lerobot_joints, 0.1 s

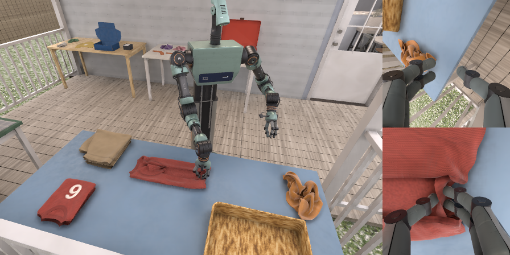R joints 24 -7 64 -6 -89 -64, 544 -180 798, 0 0 -100, 39 92 0, 5, tips 0 -20 145, 12 3 147, -12 3 147. L joints -20 38 131 32 -67 22, 440 280 961, 58 -18 -80, -81 0 -59, 32, tips 0 25 145, 12 -24 147, -12 -24 147. Torso joints 797. Base. Camera 1324 -424 1761, -79 17 -59, 21 98 1
{"right_j1.pos": 24.3, "right_j2.pos": -6.7, "right_j3.pos": 64.4, "right_j4.pos": -6.2, "right_j5.pos": -88.8, "right_j6.pos": -64.3, "right_grip.pos": 4, "right_thumb_x.pos": 0.0, "right_thumb_y.pos": -19.6, "right_thumb_z.pos": 145.1, "right_index_x.pos": 11.5, "right_index_y.pos": 2.7, "right_index_z.pos": 147.2, "right_middle_x.pos": -11.5, "right_middle_y.pos": 2.6, "right_middle_z.pos": 147.1, "left_j1.pos": -19.9, "left_j2.pos": 38.1, "left_j3.pos": 131.3, "left_j4.pos": 31.5, "left_j5.pos": -66.5, "left_j6.pos": 22.0, "left_grip.pos": 25, "left_thumb_x.pos": 0.0, "left_thumb_y.pos": 24.7, "left_thumb_z.pos": 145.3, "left_index_x.pos": 11.5, "left_index_y.pos": -23.9, "left_index_z.pos": 146.8, "left_middle_x.pos": -11.5, "left_middle_y.pos": -24.2, "left_middle_z.pos": 146.9, "t1.pos": 796.8, "forward.pos": 0.0, "left.pos": 0.0, "turn_left.pos": 0.0}

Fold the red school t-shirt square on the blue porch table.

{"right_j1.pos": 24.2, "right_j2.pos": -6.6, "right_j3.pos": 64.0, "right_j4.pos": -6.0, "right_j5.pos": -88.4, "right_j6.pos": -64.3, "right_grip.pos": 0, "right_thumb_x.pos": 0.0, "right_thumb_y.pos": 5.0, "right_thumb_z.pos": 133.6, "right_index_x.pos": 11.5, "right_index_y.pos": -15.2, "right_index_z.pos": 136.6, "right_middle_x.pos": -11.5, "right_middle_y.pos": -14.3, "right_middle_z.pos": 136.5, "left_j1.pos": -19.8, "left_j2.pos": 38.0, "left_j3.pos": 131.3, "left_j4.pos": 31.5, "left_j5.pos": -66.7, "left_j6.pos": 21.9, "left_grip.pos": 25, "left_thumb_x.pos": 0.0, "left_thumb_y.pos": 25.1, "left_thumb_z.pos": 146.0, "left_index_x.pos": 11.5, "left_index_y.pos": -23.9, "left_index_z.pos": 147.0, "left_middle_x.pos": -11.5, "left_middle_y.pos": -24.0, "left_middle_z.pos": 147.1, "t1.pos": 796.6, "forward.pos": 0.1, "left.pos": -0.1, "turn_left.pos": 0.0}
